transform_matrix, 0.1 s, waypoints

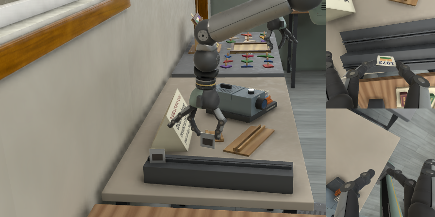R 350 -410 193, 0 0 -100, -72 -70 0, 27, tips 0 -23 145, 23 99 132, 0 21 147, -23 103 129. L 343 611 144, 7 0 -100, -100 1 -7, 43, tips 0 45 145, 23 -103 128, 0 -16 146, -23 -103 128. Base. Camera -139 1845 702, 42 -84 -34, -90 -43 -6
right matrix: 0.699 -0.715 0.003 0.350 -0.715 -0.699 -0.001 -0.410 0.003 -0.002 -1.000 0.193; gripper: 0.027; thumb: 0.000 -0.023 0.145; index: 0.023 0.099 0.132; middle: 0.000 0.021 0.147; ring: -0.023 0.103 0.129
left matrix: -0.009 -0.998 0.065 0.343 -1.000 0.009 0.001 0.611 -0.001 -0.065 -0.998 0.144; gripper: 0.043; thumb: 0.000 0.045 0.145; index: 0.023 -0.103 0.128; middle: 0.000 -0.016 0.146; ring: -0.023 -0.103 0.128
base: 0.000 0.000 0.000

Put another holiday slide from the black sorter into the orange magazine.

right matrix: 0.700 -0.714 0.003 0.350 -0.714 -0.700 0.005 -0.411 -0.001 -0.005 -1.000 0.192; index: 0.023 0.101 0.130; middle: 0.000 0.022 0.147
left matrix: -0.198 -0.979 0.050 0.343 -0.980 0.199 0.000 0.543 -0.010 -0.049 -0.999 0.165; gripper: 0.029; thumb: 0.000 0.038 0.145; index: 0.023 -0.104 0.128; middle: 0.000 -0.008 0.144; ring: -0.023 -0.104 0.128
